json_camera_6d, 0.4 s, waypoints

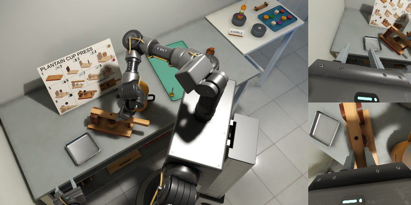R -185 73 1494, -51 42 75, 22 -78 59, 28. L -372 343 1184, -45 -39 81, 87 -39 30, 54. Base. Camera 1435, 5 -53 -85
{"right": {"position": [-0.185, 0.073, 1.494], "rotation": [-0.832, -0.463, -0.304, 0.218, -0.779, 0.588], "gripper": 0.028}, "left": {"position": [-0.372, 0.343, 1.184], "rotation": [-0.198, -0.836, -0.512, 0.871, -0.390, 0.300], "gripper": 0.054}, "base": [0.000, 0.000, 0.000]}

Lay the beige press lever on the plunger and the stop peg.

{"right": {"position": [-0.187, 0.077, 1.501], "rotation": [-0.839, -0.437, -0.325, 0.219, -0.817, 0.534], "gripper": 0.000}, "left": {"position": [-0.371, 0.343, 1.184], "rotation": [-0.197, -0.836, -0.512, 0.871, -0.389, 0.300], "gripper": 0.054}, "base": [0.000, 0.000, 0.000]}
